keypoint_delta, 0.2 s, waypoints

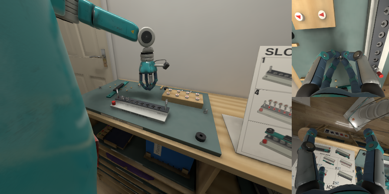R 348 -51 -52, -1 100 0, -57 0 82, 126, tips 0 -73 123, 72 0 123, 0 72 123, -72 0 123. L 15 187 456, 7 100 -3, 28 -5 -96, 10, tips 0 12 123, 11 0 123, 0 -11 122, -12 0 123. Base. Head 55 28. Camera 267, 0 47 88, 100 0 0

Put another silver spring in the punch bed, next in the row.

R500500500 L460501465506498505511499486t500495498i490500495m500509495r510500495 B500500500 E499500
